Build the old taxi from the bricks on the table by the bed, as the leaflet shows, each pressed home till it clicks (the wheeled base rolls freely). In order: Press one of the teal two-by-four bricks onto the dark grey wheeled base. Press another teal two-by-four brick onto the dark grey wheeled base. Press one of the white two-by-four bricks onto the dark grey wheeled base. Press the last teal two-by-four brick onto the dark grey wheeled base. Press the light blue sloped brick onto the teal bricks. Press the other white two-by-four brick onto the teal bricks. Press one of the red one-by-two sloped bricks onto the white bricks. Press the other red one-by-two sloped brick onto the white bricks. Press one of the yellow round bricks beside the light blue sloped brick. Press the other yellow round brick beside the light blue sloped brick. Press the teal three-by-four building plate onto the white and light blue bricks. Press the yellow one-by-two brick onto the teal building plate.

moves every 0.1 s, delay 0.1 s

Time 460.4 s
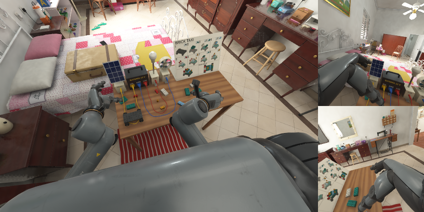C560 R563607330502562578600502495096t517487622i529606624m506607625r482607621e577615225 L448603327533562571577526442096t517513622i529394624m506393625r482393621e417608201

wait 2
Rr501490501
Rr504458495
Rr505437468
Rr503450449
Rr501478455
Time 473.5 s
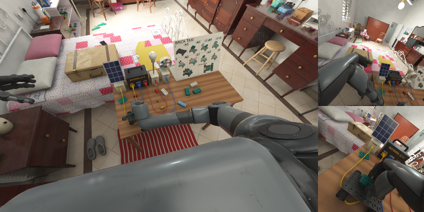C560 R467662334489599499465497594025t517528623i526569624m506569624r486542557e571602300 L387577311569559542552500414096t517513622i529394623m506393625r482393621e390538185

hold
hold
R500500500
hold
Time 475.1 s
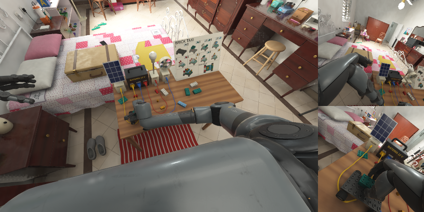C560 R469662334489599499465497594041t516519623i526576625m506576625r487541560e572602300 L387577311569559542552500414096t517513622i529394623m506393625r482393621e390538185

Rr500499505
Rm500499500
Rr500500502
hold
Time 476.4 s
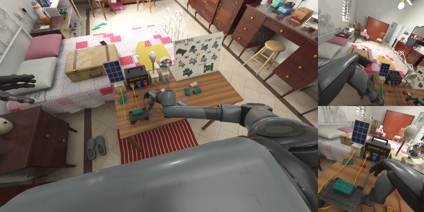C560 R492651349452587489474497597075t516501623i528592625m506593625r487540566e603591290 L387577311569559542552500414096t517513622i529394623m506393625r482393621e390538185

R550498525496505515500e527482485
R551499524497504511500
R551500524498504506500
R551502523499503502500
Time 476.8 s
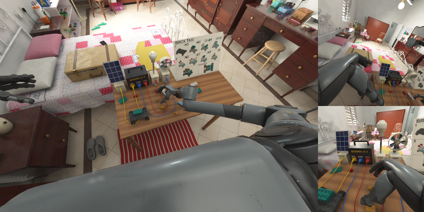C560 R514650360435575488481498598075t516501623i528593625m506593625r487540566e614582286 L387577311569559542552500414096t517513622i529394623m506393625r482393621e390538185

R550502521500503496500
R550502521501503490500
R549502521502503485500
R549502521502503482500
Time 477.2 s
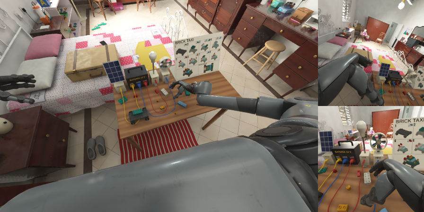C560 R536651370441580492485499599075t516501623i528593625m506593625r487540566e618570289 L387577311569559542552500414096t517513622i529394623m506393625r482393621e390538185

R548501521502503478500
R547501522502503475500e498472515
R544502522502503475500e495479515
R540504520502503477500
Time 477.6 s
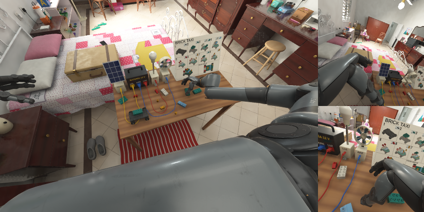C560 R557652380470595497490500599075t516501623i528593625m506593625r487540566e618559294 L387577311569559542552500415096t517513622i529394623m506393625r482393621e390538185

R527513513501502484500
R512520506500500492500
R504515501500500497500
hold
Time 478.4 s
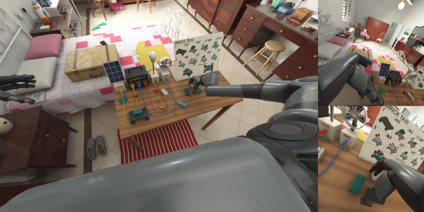C560 R568659385490599499492500600075t516501623i528593625m506593625r487540566e615563297 L387577311569559542552500414096t517513622i529394623m506393625r482393621e390538186

R491505500
R482510500500499500500
R481515501
R486518501500499500500t501502500i500498500m500498500
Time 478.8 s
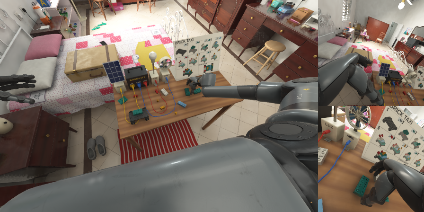C560 R563662385490599499491500600075t516501623i528593625m506593625r487540566e614565298 L387577311569559542552500414096t517513622i529394623m506393625r482393621e390538185

R492519500t501506501
R498516499t500502500m500498500
R500509500
hold
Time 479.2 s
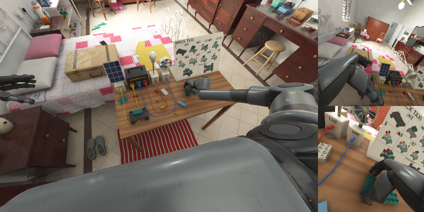C560 R560669385490599499491500600070t517504623i528591625m506591625r487540566e610572299 L387577311569559542552500414096t517513622i529394623m506393625r482393621e390538185

Rt500499500
Rt500504500i500497500m500497500
Rt500509500i499492500m500492500
Rt500513500i499488500m500488500
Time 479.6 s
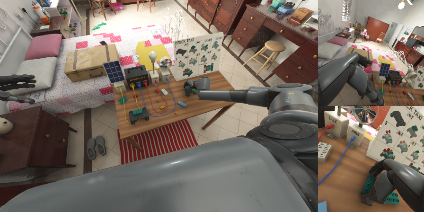C560 R560669385490599499491500600064t517507623i527587625m506588625r487540566e610573299 L387577311569559542552500414096t517513622i529394623m506393625r482393621e390538185

Rt500512500i499488500m500488500
Rt501509500i500498500m500498499
Rt502527497i499491500m500491498r500500498
Rt504543490i499483498m500483495r500500497
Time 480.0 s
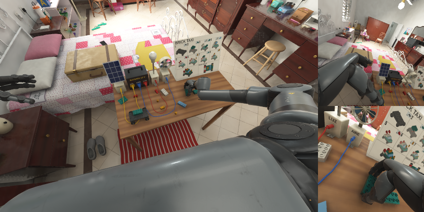C560 R560669385490599499491500600059t516509624i527585625m506585625r487540566e610573299 L387577311569559542552500414096t517513622i529394623m506393625r482393621e390538185

Rt504545488i498478497m500479495
Rt504545487i498476496m500477494r500500497
Rr500500497
Rt505545487
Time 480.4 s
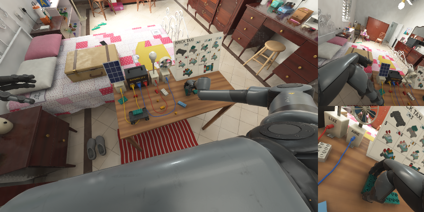C560 R560669385489599499491500600057t515511624i527584625m506585625r487540562e610573299 L387577311569559542552500414096t517513622i529394623m506393625r482393621e390538185

Rt506545487r500500497
hold
R500498499
R499486499500500501500r500501498
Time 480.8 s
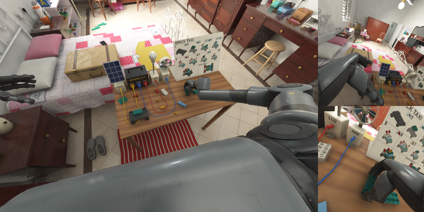C560 R560669385490599499491500600057t515511624i527584625m506585625r487540559e610572299 L387577311569559542552500414096t517513622i529394623m506393625r482393621e390538185

R496473497500498502500
R485472488499492509500
R471480477497485516500r500501499
R463488471495481519500
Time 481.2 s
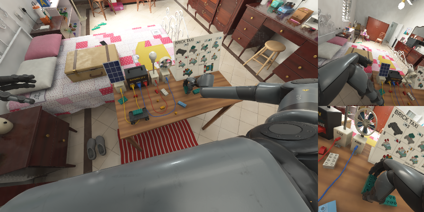C560 R553659380477597495479500598057t515511624i527584625m506585625r487541557e615564297 L387577311569559542552500414096t517513622i529394623m506393625r482393621e390538186

R459494471494478519500
R461496474494478516500e480470531
R465496478494478513500e473473533
R464495478493476511500e467481533
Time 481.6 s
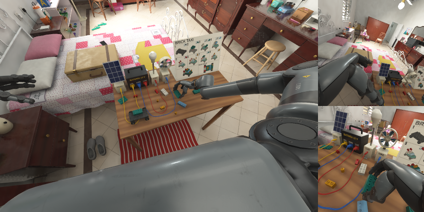C560 R535656367460589477448499586057t515511624i527584625m506585625r487542557e608554307 L387577311569559542552500415096t517513622i529394623m506393625r482393621e390538185

R459494475492473509500t507545486r500501499
R455494474493470506500
R453493474495468503500e458499525
R452492474499467501500e460505521
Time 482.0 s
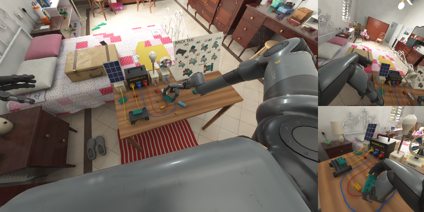C560 R516653355468582452417500555057t517511624i527585625m506585625r486543556e591551319 L387577311569559542552500415096t517513622i529394623m506393625r482393621e390538185

R452493473502467499500e462505516
R452493472506469498500e461498514
R451493471510470498500
R452493470515472498500
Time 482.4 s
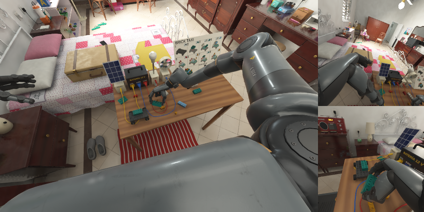C560 R499651343491585449401500516057t517511624i527585625m506585625r486543556e578551324 L387577311569559542552500415096t517513622i529394623m506393625r482393621e390538185

R452493469519475500500
R454494468521478502500
R457496468523481504500
R468503474519486504500
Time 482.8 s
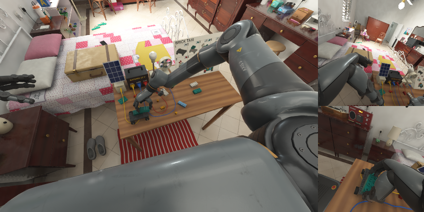C560 R477649329505598480403500477057t517511624i527585625m506585625r486543556e561544327 L387577311569559542552500414096t517513622i529394623m506393625r482393621e390538185

R481514484512492503500
R492516494505497501500
R498509499
hold
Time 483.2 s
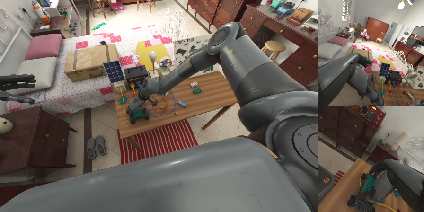C560 R472654325504600492405501469057t517511624i527585625m506585625r486543556e556547327 L387577311569559542552500414096t517513622i529394623m506393625r482393621e390538185

R501499500500500501500
hold
hold
hold
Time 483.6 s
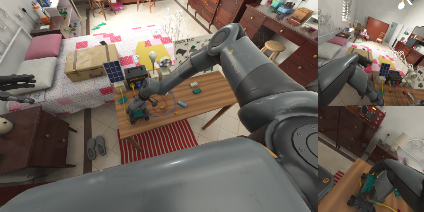C560 R472654325503600492405501469057t517511624i527585625m506585625r486543556e557547328 L387577311569559542552500414096t517513622i529394623m506393625r482393621e390538186

R499507499500499499500
R498513499499497499500
R499514500
R499511501
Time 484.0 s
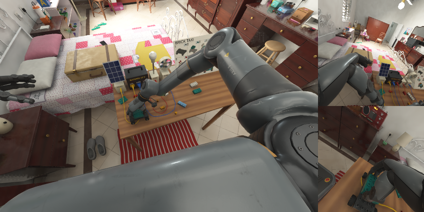C560 R471658324505599491406501467057t517511624i527585625m506585625r486543556e555551327 L387577311569559542552500414096t517513622i529394623m506393625r482393621e390538185

hold
hold
R500500500
hold
hold
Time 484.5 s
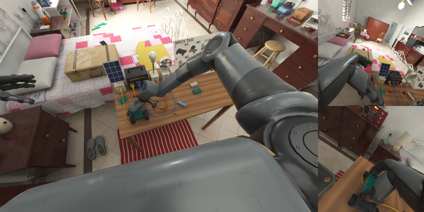C560 R471659325504599491406501467057t517511624i527585625m506585625r486543556e554552327 L387577311569559542552500414096t517513622i529394623m506393625r482393621e390538185

hold
R500500500500499500500
R500501501
R500503501
R500504500
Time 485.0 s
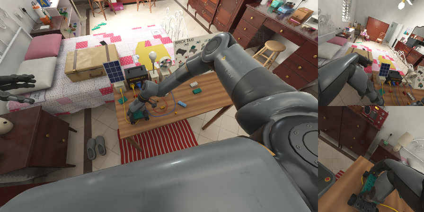C560 R471660325505599491406501466057t517511624i527585625m506585625r486543556e554553327 L387577311569559542552500414096t517513622i529394623m506393625r482393621e390538185

R501506500
R502508500500500499500
R503511500
R503513500
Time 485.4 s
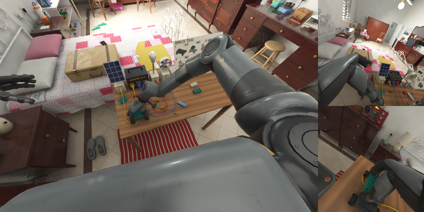C560 R471661325505599491406501466057t517511624i527584625m506584624r486543556e553554327 L387577311569559542552500414096t517513622i529394623m506393625r482393621e390538186

R504514500499500499500t503545487
R504515500
R504515499
R504516499
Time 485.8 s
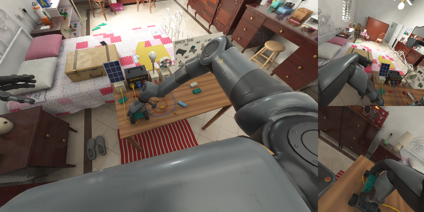C560 R471662325505599490406501466057t517511623i527584625m506584624r486543556e553555327 L387577312569559542552500414096t517513622i529394623m506393625r482393621e390538186

hold
hold
hold
hold
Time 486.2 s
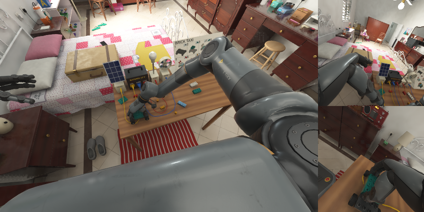C560 R471662325504599490406501466057t517510623i527584624m506584624r486543556e553555327 L387577312569559542552500414096t517513622i529394623m506393625r482393621e390538186

R503507500
R501501500500500500500t503535492i499483498m500484497
R499500500t501512499i500494500m500494499
Rt500499500i500501500m500500499
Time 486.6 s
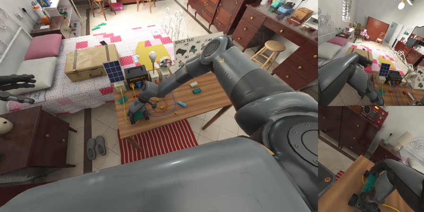C560 R471661324504599490406501467058t517510623i527584624m506584624r486543556e554554326 L387577311569559542552500414096t517513622i529394623m506393625r482393621e390538185

Rt500499500i500501500m500501500
Rt500499500i500502500m500501500
Rt500499500i500502500m500502500
Rt500495500i500505500m500505500r500499502
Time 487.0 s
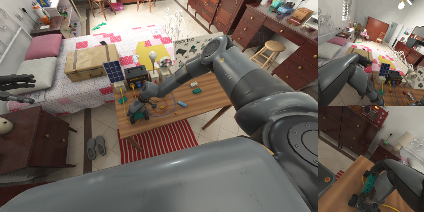C560 R471662325504599490406501466063t517507623i527586624m506586624r486543556e554554327 L387576311569559542552500414096t517513622i529394623m506393625r482393621e390538186

Rt500491499i501508500m500510500r500499505
Rt500495500i500505500m500507501r500499506
Rt500499500i500501500m500502500r500499505
R500498500t500500501i500500501m500500501r500499505
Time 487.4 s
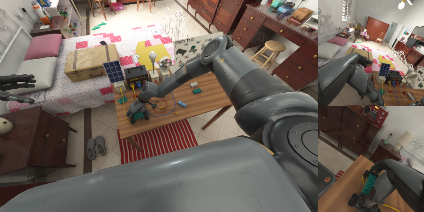C560 R471662325504599490406501466077t516500623i528593625m506594624r487541562e554554327 L387577311569559542552500414096t517513622i529394623m506393625r482393621e390538185

R502487502499501499500i500501500m500499500r500499504
R506476507496503499500i500501500r500499503
R516477520488508497500
R527484533480514495500r500500501
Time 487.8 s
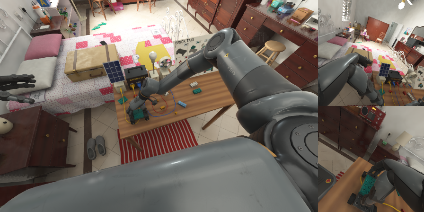C560 R475654328506598482404501472077t516500624i528593625m506593624r487540566e556549328 L387577311569559542552500414096t517513622i529394623m506393625r482393621e390538186

R533489541476518496500i500499500
R534493543477520498500
R533495543480522500500e519522496
R533496543484524500500
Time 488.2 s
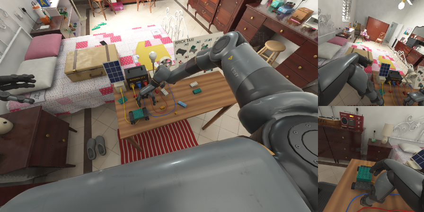C560 R488649346499586449400500501076t516500624i528593625m506593624r487540567e563554326 L387577311569559542552500414096t517513622i529394623m506393625r482393621e390538185

R533499541490526501500
R533501541497528501500
R533503540503528498500
R533504539508528496500
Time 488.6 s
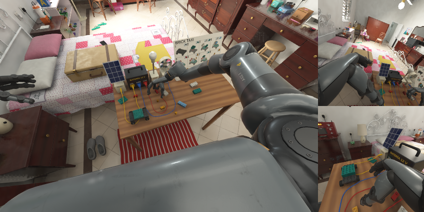C560 R500649362479581446407500536076t516500624i528593625m506593624r487540567e571558325 L387577311569559542552500414096t517513622i529394623m506393625r482393621e390538185

R533503537511527493500
R534504535512526491500
R532505533512524490500
R528509529510521489500
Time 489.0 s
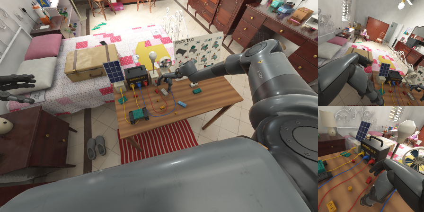C560 R514651380471591470429500570076t516500624i528593625m506593624r487540567e585554322 L387577311569559542552500414096t517513622i529394623m506393625r482393621e390538185

R518515519507513492500
R507520509503505496500
R501515502501502499500
hold
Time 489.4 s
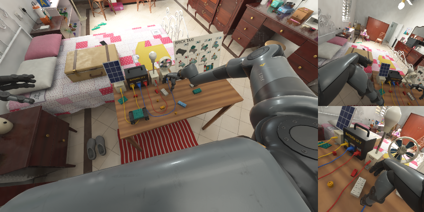C560 R521658387475595482442500582076t516500624i528593625m506593624r487540567e587558320 L387577311569559542552500414096t517513622i529394623m506393625r482393621e390538185

hold
hold
R500500500
hold
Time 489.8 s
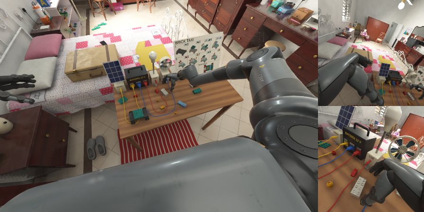C560 R521658387475595482442500582076t516500624i528593625m506593624r487540567e588558320 L387577311569559542552500414096t517513622i529394623m506393625r482393621e390538186

hold
hold
R494506495500499500500
R488513491
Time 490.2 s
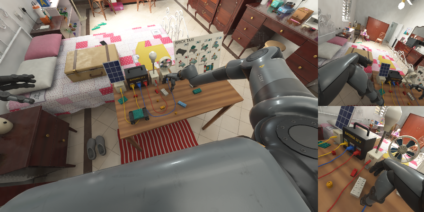C560 R520659387475595482442500581076t516500624i528593625m506593624r487540567e587559320 L387577311569559542552500414096t517513622i529394623m506393625r482393621e390538185

R487519491500499500500
R491520494t500501500i500498500m500497500
R495519495500499500500t501503500
R499516498t501518501i499491501m500491500r500500498
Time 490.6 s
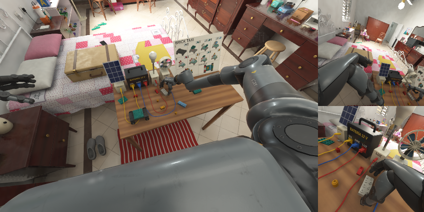C560 R516667383475595481441500581073t517501624i528591625m506591624r487540567e585566319 L387577311569559542552500414096t517513622i529394623m506393625r482393621e390538185

R499509500t500502500i500499500m500499500r500499500
Rt500511500i500494500m500494500r500500499
Rt500493499i500503499m500504500r500500501
Rt500495499i500500499m500498500
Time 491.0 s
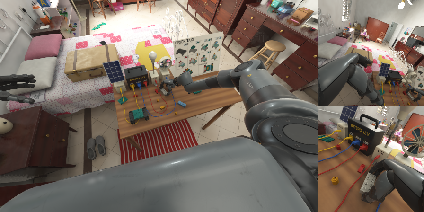C560 R515670384475595481441500581061t517509624i527587625m506587624r487540566e583568319 L387577311569559542552500414096t517513622i529394623m506393625r482393621e390538185

Rt501511499i500494500m500492499r500500499
Rt502532496i499484500m500483498r500500497
Rt500499500i500498500m500500501r500500501
Rt500513499i499492500m500493499r500500501
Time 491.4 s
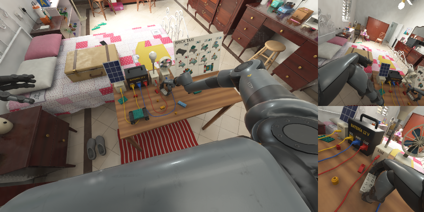C560 R515670384475595482441500581059t517509624i527585625m506585625r487540565e584568319 L387577311569559542552500414096t517513622i529394623m506393625r482393621e390538185

Rt502530495i499484499m500484497r500501498
Rt504545488i498477497m500478494r500500497
Rr500500497
Rt505545487i498476496m500477494r500500497
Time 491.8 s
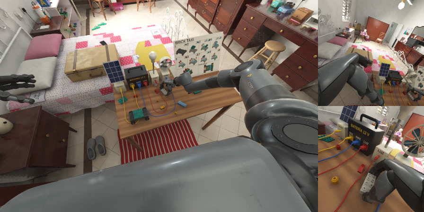C560 R515670383475595482441500581057t516510624i527584625m506584624r487540563e584568319 L387577311569559542552500414096t517513622i529394623m506393625r482393621e390538185

hold
Rm500476494r500500497
R500498499
R500485499r500501497
